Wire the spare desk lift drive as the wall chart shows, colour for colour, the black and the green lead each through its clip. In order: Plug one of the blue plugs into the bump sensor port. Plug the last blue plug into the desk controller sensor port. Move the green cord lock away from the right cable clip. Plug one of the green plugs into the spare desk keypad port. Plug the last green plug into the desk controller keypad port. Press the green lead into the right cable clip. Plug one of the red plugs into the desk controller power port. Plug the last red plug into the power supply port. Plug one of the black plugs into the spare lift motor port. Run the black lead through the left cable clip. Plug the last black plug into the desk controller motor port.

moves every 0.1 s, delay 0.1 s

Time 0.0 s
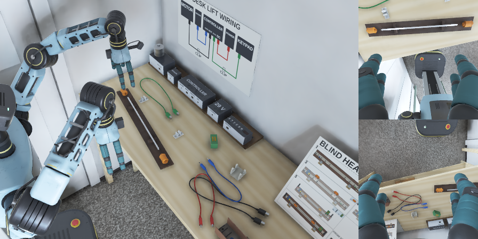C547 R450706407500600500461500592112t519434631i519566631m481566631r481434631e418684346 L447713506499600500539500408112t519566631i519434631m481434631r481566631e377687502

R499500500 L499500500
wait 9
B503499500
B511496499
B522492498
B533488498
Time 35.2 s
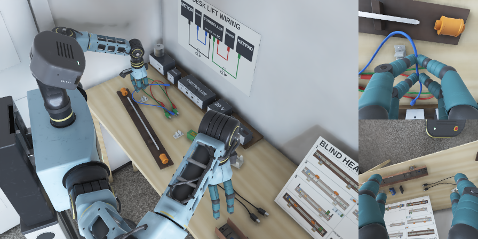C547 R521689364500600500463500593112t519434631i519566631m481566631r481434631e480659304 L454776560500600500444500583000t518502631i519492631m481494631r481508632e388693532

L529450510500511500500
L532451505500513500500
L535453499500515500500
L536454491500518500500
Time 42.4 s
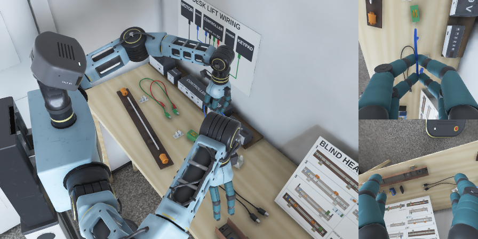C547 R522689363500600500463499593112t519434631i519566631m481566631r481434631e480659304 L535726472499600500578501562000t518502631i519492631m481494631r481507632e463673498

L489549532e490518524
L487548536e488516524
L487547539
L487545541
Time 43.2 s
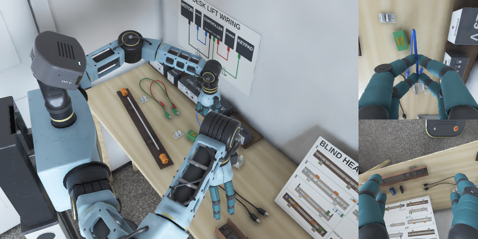C547 R522689363500600500463499593112t519434631i519566631m481566631r481434631e480659304 L529755494500600500580500561000t518502631i519493631m481494631r481507631e456685511

L482538541
L480537538
L479536536
L479536533
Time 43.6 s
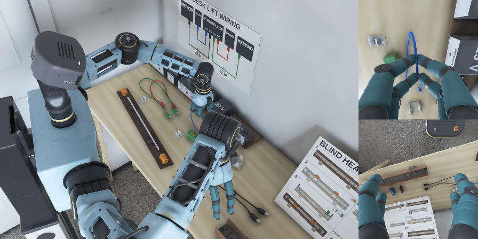C547 R522689363500600500463499593112t519434631i519566631m481566631r481434631e480659304 L525766505500600500580500561000t518502631i519493631m481494631r481507631e451690516

L484534524
L490531514
L494525506r500463473
L497519502
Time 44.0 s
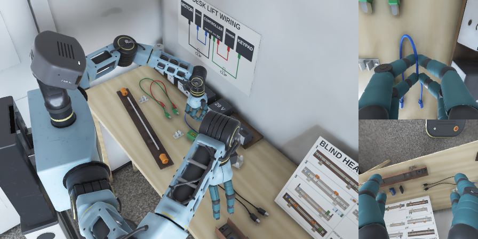C547 R522689363500600500463500593112t519434631i519566631m481566631r481434631e480659304 L519777514500600500580500561000t518502631i519493631m481494631r481507631e448695519

L498515501
L499513500
L499510500
hold
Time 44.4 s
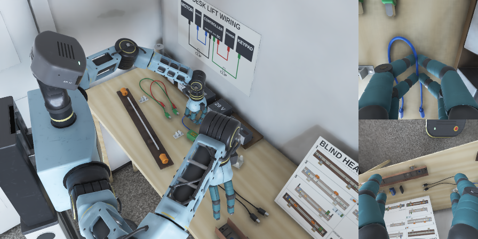C547 R522689363500600500463500593112t519434631i519566631m481566631r481434631e480659304 L519783515500600500580500561000t518502631i519493631m481494631r481507631e448698519

hold
hold
hold
Lt500479487i500533478m500533477r500467477
Lt500495495i500515490m500515490r500484490
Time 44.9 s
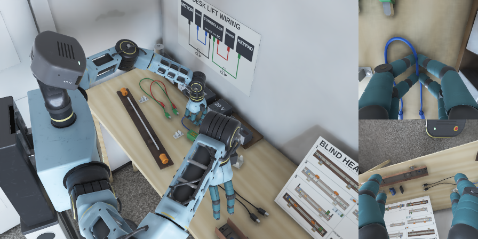C547 R522689363500600500463500593112t519434631i519566631m481566631r481434631e480659304 L519784515500600500579500561000t518502631i519493631m481494631r481507631e449699518

Lt500514499i500493498m500491498r500507498
Lt500520500i500484500m500483499r500516499
Lt500520501i500482501m500481500r500518500
Lt500511501i500488502m500486501
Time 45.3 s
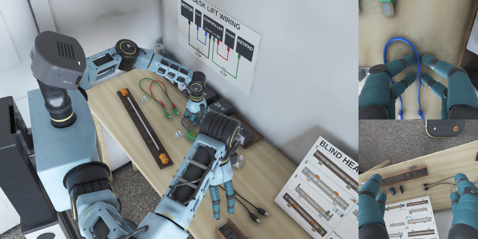C547 R522689363500600500463500593112t519434631i519566631m481566631r481434631e480659304 L519784515500600500579500561008t518513630i519489629m481488630r481512630e449699518

Lm500495501r500505501
Lt500499500
L499494500t500499500m500501500r500499500
L499486500r500499500
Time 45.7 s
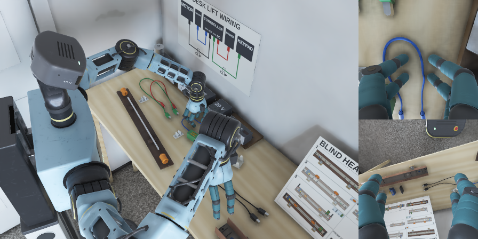C547 R522689363500600500463500593112t519434631i519566631m481566631r481434631e480659304 L519784515500600500579500561031t518523631i519477631m481476631r481524631e449699518

L499473500
L499460500
L498447500
L499435500
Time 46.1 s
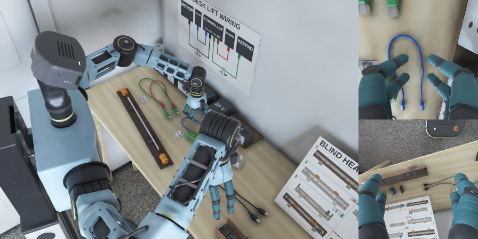C547 R522689363500600500463500593112t519434631i519566631m481566631r481434631e480659304 L519776515500600500579500561030t518523631i519477631m481477631r481523631e447695520

L499433500
L499439500e495473502
L498454500
L498472500
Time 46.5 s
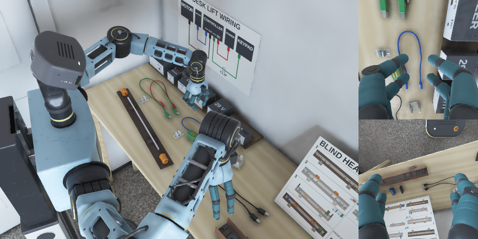C547 R522689363500600500463500593112t519434631i519566631m481566631r481434631e480659304 L519757515501600500579499561030t518523631i519477631m481477631r481523631e444687522

hold
hold
hold
hold
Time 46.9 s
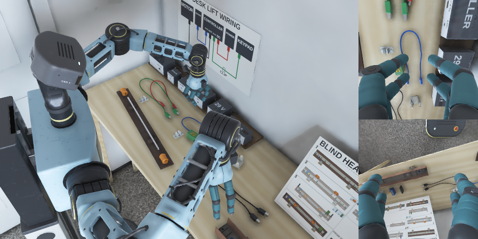C547 R522689363500600500463500593112t519434631i519566631m481566631r481434631e480659304 L519752515500600500580500561030t518523631i519477631m481477631r481523631e443684522

R498507500 L491500509500504500500t500496500i500506500m500505500r500495500
R498516499 L481502520500508500500
R498528499 L468503534500514500500t500496500i500506500r500495500
R498536499 L458504545500518500500t500496500i500504500m500505500r500495500
R498541499 L452505552500521500500t500497499i500506498m500505498r500495498
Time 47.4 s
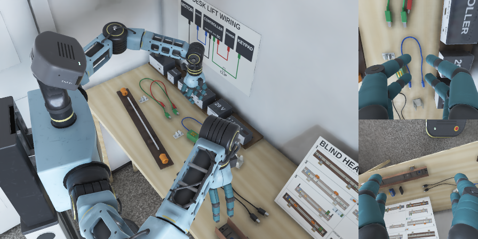C547 R522693363500600500463500593112t519434631i519566631m481566631r481434631e480662303 L515752519500600500583500555021t518519631i519482631m481481631r481519631e439684525

R498544499 L449506556500521500500t500489496i500518492m500517493r500483493
R499545499 L448506556500522501500t500497499i500507498m500505498r500494498
R499545499 L447506556500522501500t500492497i500514494m500513495r500487495
R499545499 L447506556500522501500t500504503i500491504m500492504r500508504
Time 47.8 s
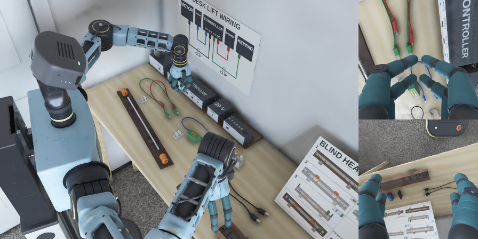C547 R521705363500600500463500593112t519434631i519566631m481566631r481434631e481669300 L502754534501600500593499538004t518512629i519492628m481490628r481510628e424686531

R498545498 L447506556501523500500m500492504
R498545498 L448506556501523500500e463504504
R498545498 L448508555501522500500
R498546498 L450517552501518501500
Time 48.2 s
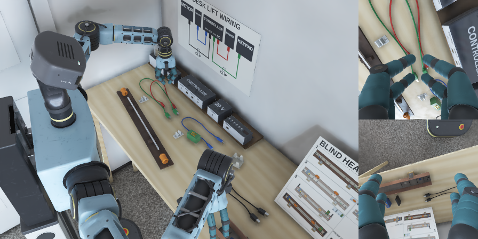C547 R521721363500600500463500593112t519434631i519566631m481566631r481434631e482676298 L484756553500600500599500511012t518515631i519487631m481486631r481514631e410688534

R499544498500501499500 L453527547500513501500
R499539499 L461532539500508501500
R499531499 L470531529
R499520499 L481522518501502500500
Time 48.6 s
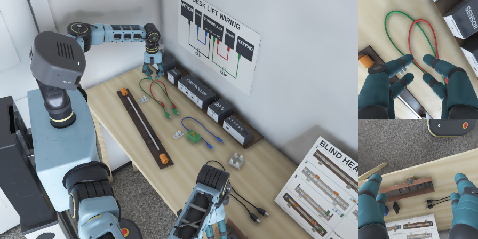C547 R521735362500600500463500593112t519434631i519566631m481566631r481434631e482682297 L469763569500600499600500495014t518515631i519485631m481485631r481515631e403690534

R499511499500500500500
hold
hold
hold
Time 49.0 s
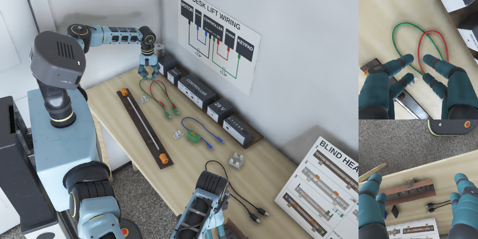C547 R521740362500600500464500593112t519434631i519566631m481566631r481434631e482683297 L465768573500600499600500493014t518515631i519485631m481485631r481515631e402692534

hold
hold
hold
R499500498
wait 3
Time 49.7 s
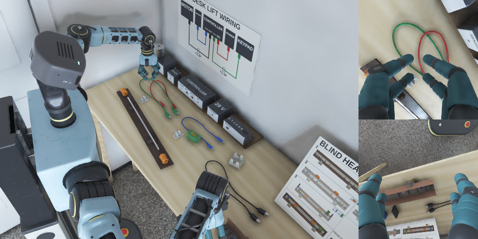C547 R521740362500600500464500593112t519434631i519566631m481566631r481434631e482683296 L465769573500600500600500493014t518515631i519485631m481485631r481515631e402692534

L500508499
L500517500
L501528500
L502535500
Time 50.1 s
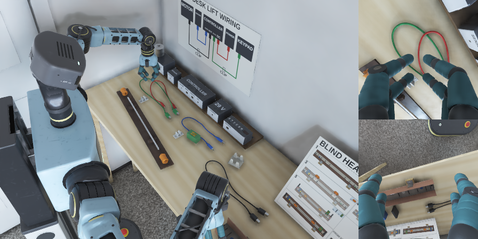C547 R521740362500600500464500593112t519434631i519566631m481566631r481434631e482683296 L465771573500600500600500493014t518515631i519485631m481485631r481515631e403692534

L501535500
L501530500
L499524500
L499518499
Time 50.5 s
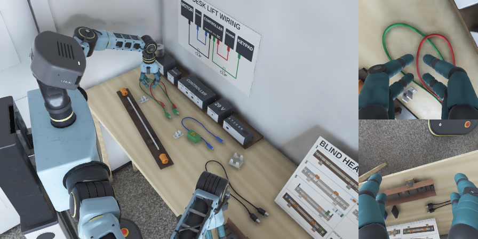C547 R521740362500600500464500593112t519434631i519566631m481566631r481434631e482683296 L465780574499600499600500493014t518515631i519485631m481485631r481515631e408695534

L499512499
hold
Lt500495500i500505500m500505500r500495500
hold
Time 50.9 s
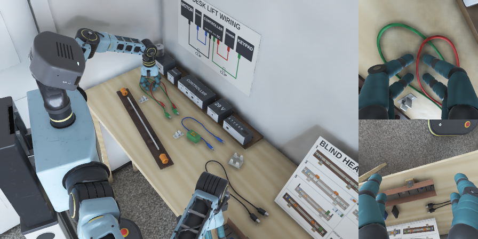C547 R521740362500600500464500593112t519434631i519566631m481566631r481434631e482683296 L465785574500600500600500493014t518515631i519485631m481485631r481515631e409697534

Lt500495500
Lt500495500i500505500m500505500r500495500
Lt500495500i500505500m500505500r500495500
Lt500495500i500505500m500505500r500495500
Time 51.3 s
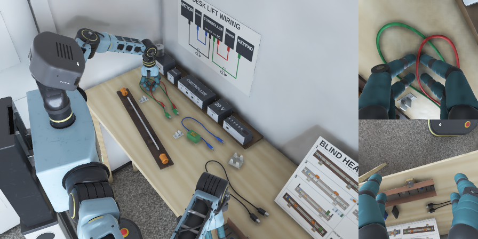C547 R521740362500600500464500593112t519434631i519566631m481566631r481434631e482683297 L466785573500600500600500493005t518510631i519489631m481487631r481512631e409697534

Lt500494500i500506500m500505500r500495500
Lt500494500m500506500r500494500
Lt500493499i500507499r500494499
Lt500497498i500503498m500507499r500492499
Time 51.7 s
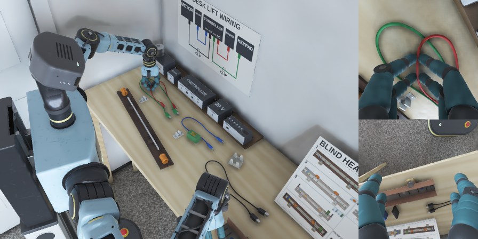C547 R521740361500600500464500593112t519434631i519566631m481566631r481434631e482683297 L466784573500600501600500493001t518507633i519490633m481491632r481508632e409697534

Lt500495498i500505498m500505498r500496498
Lt500486493i500519491m500518491r500482491
Lt500477487i500532481m500530481r500470480
Lt500471482i500540472m500538472r500462471
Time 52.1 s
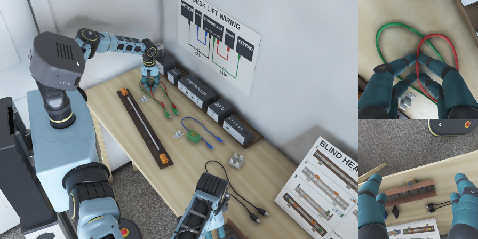C547 R521740362500600500464500593112t519434631i519566631m481566631r481434631e482683297 L466784573500600500600500493001t518507632i519490632m481491632r481508632e409697534

hold
hold
R499499501 L497498501r500463472
L497488500
L498474496
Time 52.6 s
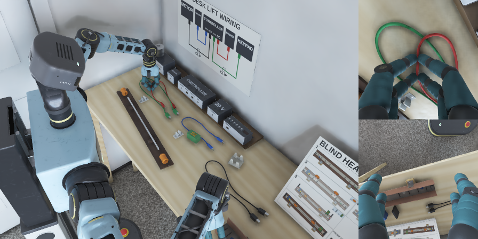C547 R521740362500600500464500593112t519434631i519566631m481566631r481434631e482683296 L466784573501600500600500493000t519507632i519491632m481492632r481507632e409697534

L500459489
L502449481
L506445476e481485500
Re501499501 L510446472e487487499
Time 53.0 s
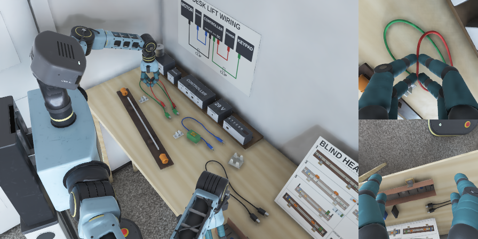C547 R521740362500600500464500593112t519434631i519566631m481566631r481434631e482684296 L466775571500600500600500493000t519507632i519491632m481492632r481507632e404694534

L515447471e493487499
L517448470500499501500e500490500
L520447470499498500500e506488500
L521447470499497500500
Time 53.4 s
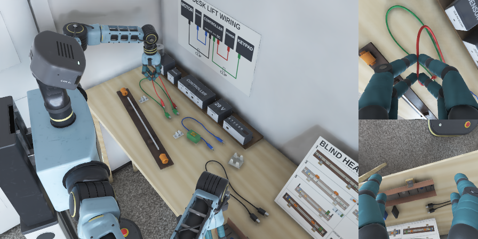C547 R521740362500600500464500593112t519434631i519566631m481566631r481434631e482684296 L470759563500600501600500493000t519506632i519491632m481492632r481507632e400690534

L522447471499497500500
L523448472500497500500
L524448472500496501500
L523449470500496501500
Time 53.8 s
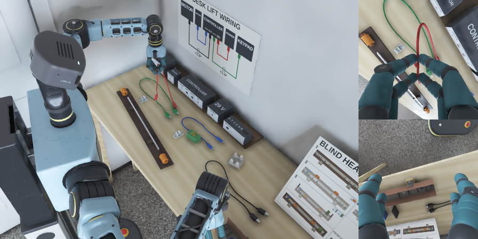C547 R521740362500600500464500593112t519434631i519566631m481566631r481434631e482684296 L477742554501600500600499496000t518506632i519491632m481492632r481507632e402686534

L523451468499496501500
L521457461499496500500
L518464455500496500500
L515473447500496500500e515486496
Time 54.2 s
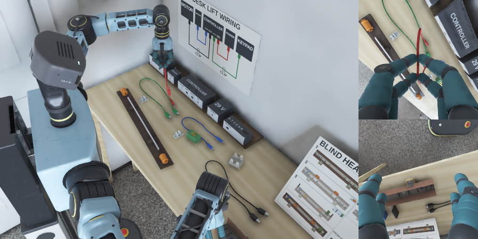C547 R521740362500600500464500593112t519434631i519566631m481566631r481434631e482684296 L484727545500600500600500501000t518506632i519491632m481492632r481507632e409681534

L511481443500497500500e514487496
L509487440499497500500e513489496
L508490439499497500500e516489495
L507492438499497500500
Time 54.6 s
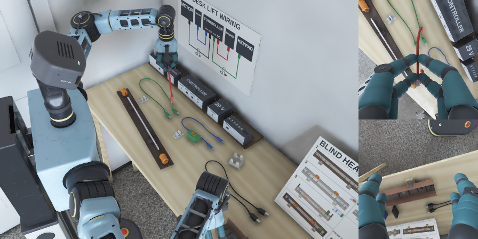C547 R521740362500600500464500593112t519434631i519566631m481566631r481434631e482684296 L489720528500600501600500505000t518506632i519491632m481492632r481507632e413677532

L507492438499497500500
L507492437499497500500
L507493439499497500500
L506494446
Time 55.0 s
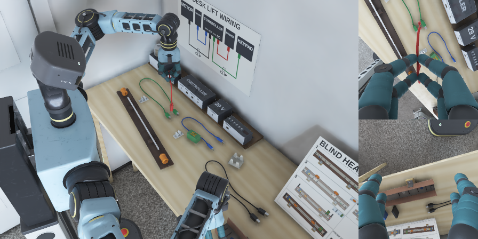C547 R521740362500600500464500593112t519434631i519566631m481566631r481434631e482684296 L491718511500600501600500508000t518506632i519491632m481492632r481507632e419674531

L505495456499498500500
L503497471
hold
hold
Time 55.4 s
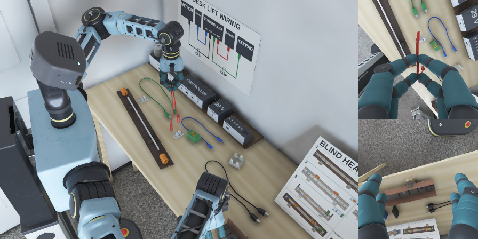C547 R521740362500600500464500593112t519434631i519566631m481566631r481434631e482684296 L494716494500600501599500510000t518506632i519491632m481492632r481506632e426671528

hold
hold
hold
hold
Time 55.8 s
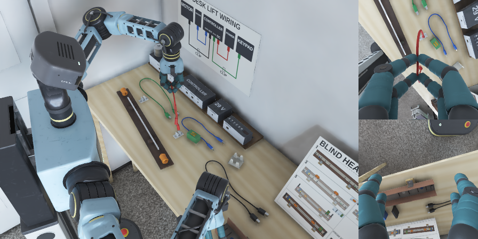C547 R521740362500600500464500593112t519434631i519566631m481566631r481434631e482684296 L494716492500600500599500511000t518506632i519491632m481492632r481506632e427671527

hold
L499500501
hold
hold
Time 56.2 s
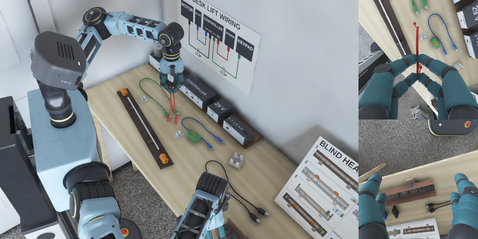C547 R521740362500600500464500593112t519434631i519566631m481566631r481434631e482684296 L494716492500600500599500511000t518506632i519491632m481492632r481506632e427671528

hold
L498499500
hold
hold
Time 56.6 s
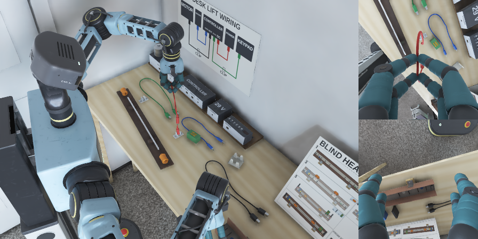C547 R521740362500600500464500593112t519434631i519566631m481566631r481434631e482684296 L494716493500600500599500511000t518506632i519491632m481492632r481506632e427671528

hold
hold
hold
hold
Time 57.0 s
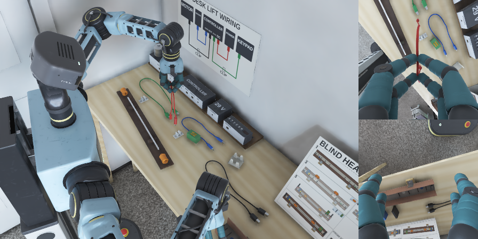C547 R521740362500600500464500593112t519434631i519566631m481566631r481434631e482684296 L494716493500600500599500511000t518506632i519491632m481492632r481506632e427671528

hold
hold
hold
hold
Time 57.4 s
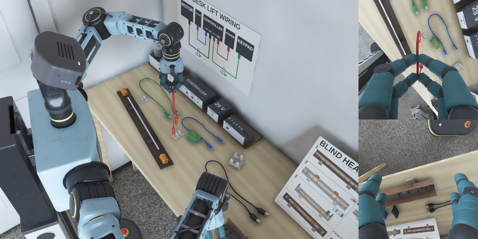C547 R521740362500600500464500593112t519434631i519566631m481566631r481434631e482684296 L494716493500600500599500511000t518506632i519491632m481492632r481506632e427671528

hold
hold
hold
hold
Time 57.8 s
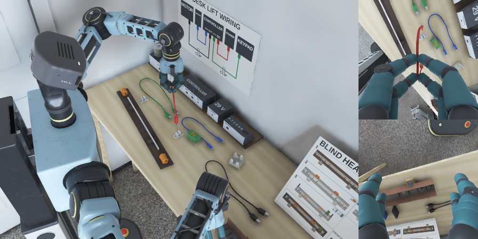C547 R521740362500600500464500593112t519434631i519566631m481566631r481434631e482684296 L494716493500600500599500511000t518506632i519491632m481492632r481506632e427671528

hold
hold
hold
hold
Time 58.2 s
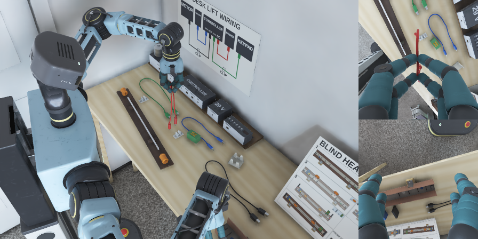C547 R521740362500600500464500593112t519434631i519566631m481566631r481434631e482684296 L494716493500600500599500511000t518506632i519491632m481492632r481506632e427671528

hold
hold
hold
hold
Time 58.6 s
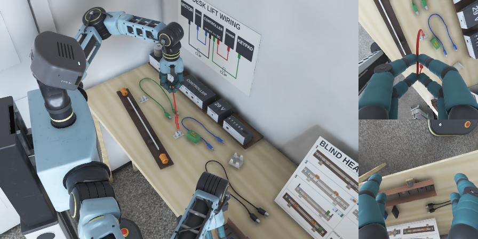C547 R521740362500600500464500593112t519434631i519566631m481566631r481434631e482684296 L494716493500600500599500511000t518506632i519491632m481492632r481506632e427671528

hold
hold
hold
hold
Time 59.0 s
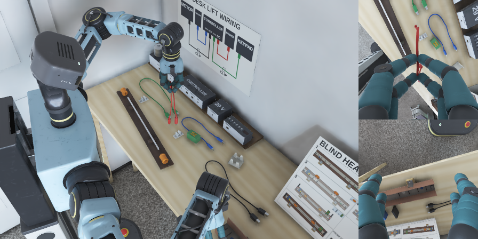C547 R521740362500600500464500593112t519434631i519566631m481566631r481434631e482684296 L494716493500600500599500511000t518506632i519491632m481492632r481506632e427671528

hold
hold
hold
hold
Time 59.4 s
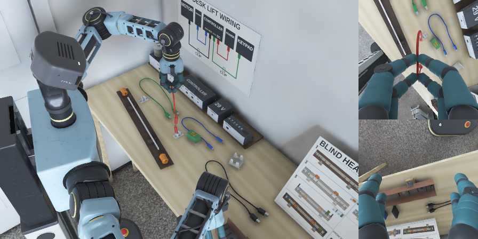C547 R521740362500600500464500593112t519434631i519566631m481566631r481434631e482684296 L494716493500600500599500511000t518506632i519491632m481492632r481506632e427671528

hold
hold
hold
hold
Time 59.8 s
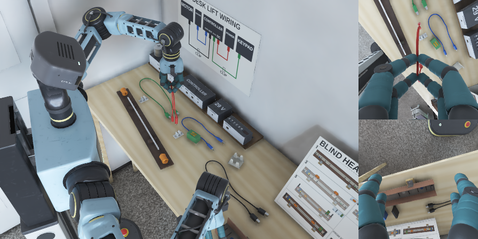C547 R521740362500600500464500593112t519434631i519566631m481566631r481434631e482684296 L494716493500600500599500511000t518506632i519491632m481492632r481506632e427671528

hold
hold
hold
hold
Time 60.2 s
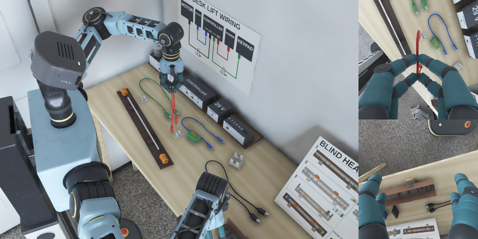C547 R521740362500600500464500593112t519434631i519566631m481566631r481434631e482684296 L494716493500600500599500511000t518506632i519491632m481492632r481506632e427671528

hold
hold
hold
hold
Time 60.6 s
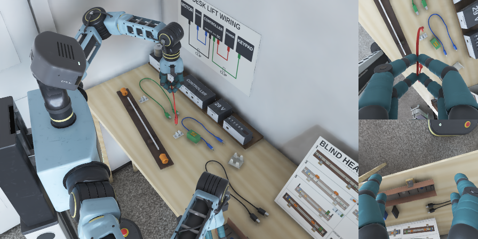C547 R521740362500600500464500593112t519434631i519566631m481566631r481434631e482684296 L494716493500600500599500511000t518506632i519491632m481492632r481506632e427671528

hold
hold
hold
hold
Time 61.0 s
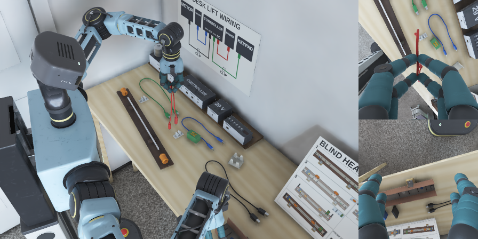C547 R521740362500600500464500593112t519434631i519566631m481566631r481434631e482684296 L494716493500600500599500511000t518506632i519491632m481492632r481506632e427671528

hold
hold
hold
hold
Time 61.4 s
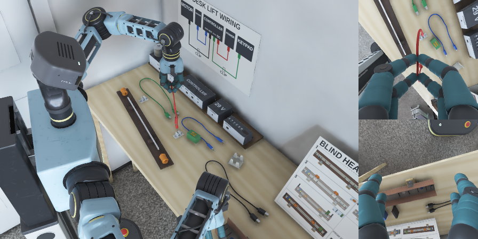C547 R521740362500600500464500593112t519434631i519566631m481566631r481434631e482684296 L494716493500600500599500511000t518506632i519491632m481492632r481506632e427671528

hold
hold
hold
hold
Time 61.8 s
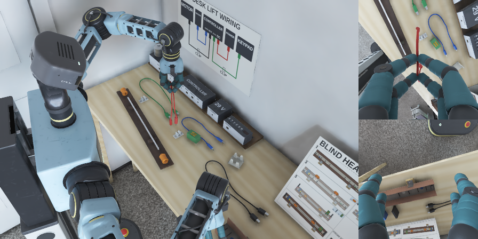C547 R521740362500600500464500593112t519434631i519566631m481566631r481434631e482684296 L494716493500600500599500511000t518506632i519491632m481492632r481506632e427671528

hold
hold
hold
hold
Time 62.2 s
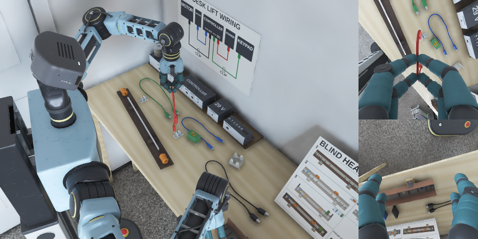C547 R521740362500600500464500593112t519434631i519566631m481566631r481434631e482684296 L494716493500600500599500511000t518506632i519491632m481492632r481506632e427671528

hold
hold
hold
hold
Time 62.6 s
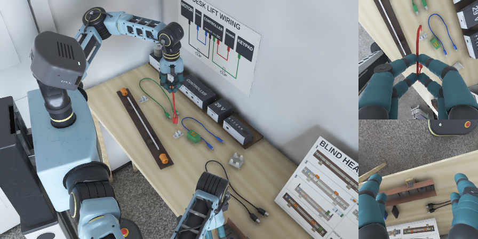C547 R521740362500600500464500593112t519434631i519566631m481566631r481434631e482684296 L494716493500600500599500511000t518506632i519491632m481492632r481506632e427671528

hold
hold
hold
hold
